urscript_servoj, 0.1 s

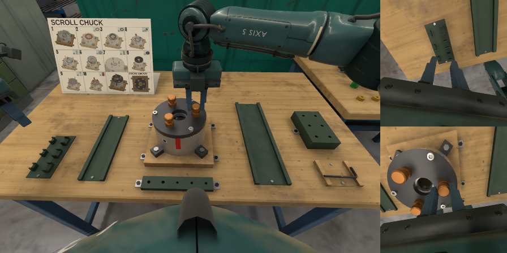R joints 99 12 -93 81 -81 91 -114, 478 -4 1021, -1 -1 -100, 5 -100 1, 24. L joints 81 79 -69 101 -90 101 -8, 409 443 1027, 1 0 -100, -49 -87 -1, 29. Torso joints 403. Base. Head 2 47. Camera 109 2 1331, 68 2 -73, 3 -100 0
servoj([1.7311, 0.2120, -1.6299, 1.4181, -1.4068, 1.5797, -1.9915]) # right
rq_move(199) # right
servoj([1.4067, 1.3870, -1.2039, 1.7612, -1.5680, 1.7671, -0.1451]) # left
rq_move(188) # left
set_torso([0.403])
set_base([0.000, 0.000, 0.0000])
set_head([0.0280, 0.8201])

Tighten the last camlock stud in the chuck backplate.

servoj([1.7387, 0.2133, -1.6405, 1.4183, -1.3955, 1.5700, -1.6717]) # right
rq_move(225) # right
set_base([0.000, 0.000, 0.0001])
